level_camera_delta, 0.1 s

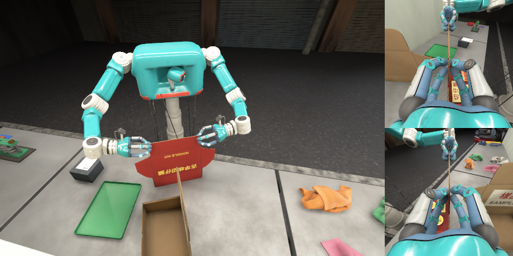R -197 526 535, 95 20 23, 2 70 -71, 8, tips 0 -9 124, 13 0 123, 0 12 124, -12 0 124. L 27 530 588, -95 20 -21, -30 -71 63, 11, tips 0 11 123, 12 0 124, 0 -13 123, -12 0 124. Base. Camera 1619, -1 62 78, 100 1 0

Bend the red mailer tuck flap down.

R510503504499500500494t500503499i494500499m500498499r506500499 L490502499497500499490t500495500i494500500m500506500r506500500 B500500500
